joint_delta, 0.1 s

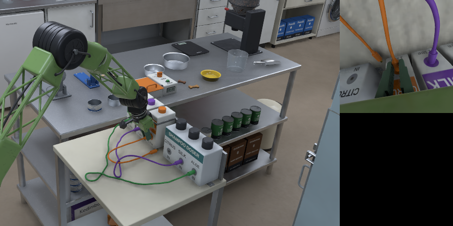R joints -5 39 97 -14 24 27, 966 62 45, 35 -7 -94, 18 98 0, 14. Torso joints 566. Base. Camera -179 -986 1053, 67 55 -49, 67 -74 9

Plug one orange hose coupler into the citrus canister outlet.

R501506489489492508486
